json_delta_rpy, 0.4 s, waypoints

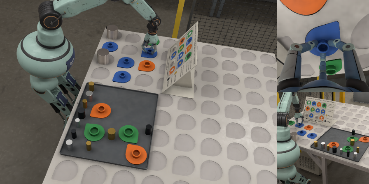R 524 269 20, 0 0 -100, -70 71 0, 32, tips 0 -24 147, 21 12 146, -21 12 146. Base. Camera 596 -1283 1292, -5 67 -74, 98 16 7

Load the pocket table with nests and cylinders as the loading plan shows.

{"arm": {"position": {"x": 1.3, "y": -0.4, "z": -1.0}, "rotation": {"roll": 0.1, "pitch": 0.0, "yaw": -0.1}, "grip": 0.34, "thumb": {"thumb_x": 0.0, "thumb_y": -8.2, "thumb_z": 0.1}, "index": {"index_x": 7.0, "index_y": 4.8, "index_z": 0.1}, "middle": {"middle_x": -7.0, "middle_y": 3.9, "middle_z": 0.1}}, "base": {"forward": -0.1, "left": -0.2, "turn_left": 0.0}}
